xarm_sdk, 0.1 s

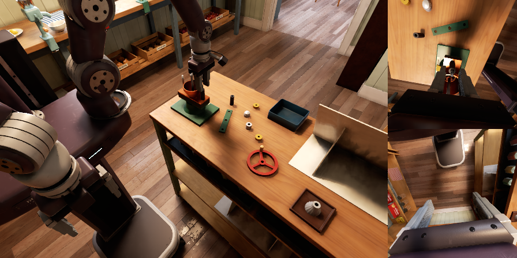R 286 -9 265, 0 0 -100, 0 100 0, 94. L 114 545 168, -1 0 -100, -2 -100 0, 32. Base. Camera 579 22 693, -48 46 -75, 75 66 -7
right.set_servo_cartesian([285.6, -9.1, 265.0, -179.9, -0.1, -180.0])
right.set_gripper_position(850)
left.set_servo_cartesian([114.0, 544.6, 168.3, -179.7, 0.4, -1.3])
left.set_gripper_position(289)
base.move(0.0, 0.0, 0.0)

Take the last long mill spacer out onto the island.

right.set_servo_cartesian([285.7, -9.2, 265.0, -180.0, 0.0, -180.0])
left.set_servo_cartesian([114.0, 544.8, 148.5, -179.6, 0.4, -1.3])
